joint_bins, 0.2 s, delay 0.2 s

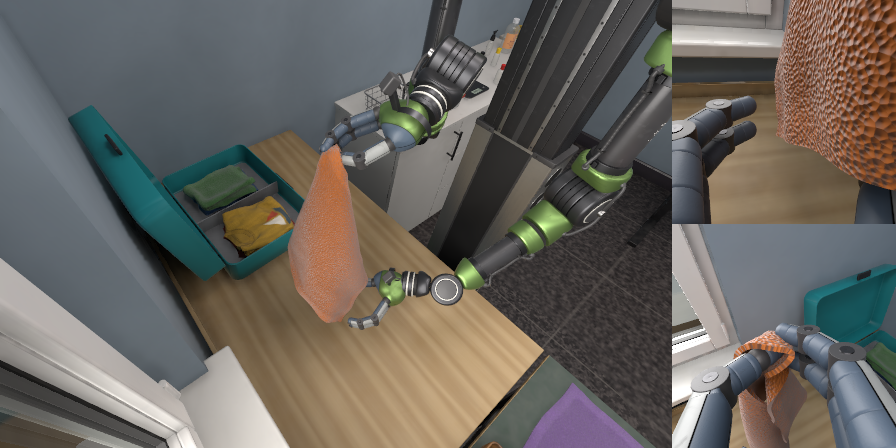R joints -43 6 135 -27 -76 118, 532 -36 591, 82 -44 -38, -44 -90 9, 0, tips 0 -6 145, 12 2 147, -12 2 146. L joints -13 -8 68 109 -41 -25, 533 47 172, 95 -20 -24, -21 -98 0, 44, tips 0 31 145, 12 -31 146, -12 -31 146. Torso joints 844. Base. Camera 805 310 942, -41 -49 -77, -79 61 3

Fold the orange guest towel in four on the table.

128 128 128 128 128 128 0 128 128 128 128 128 128 128 128 128 128 129 126 129 128 127 66 128 127 128 128 129 128 128 129 128 128 128 128 128
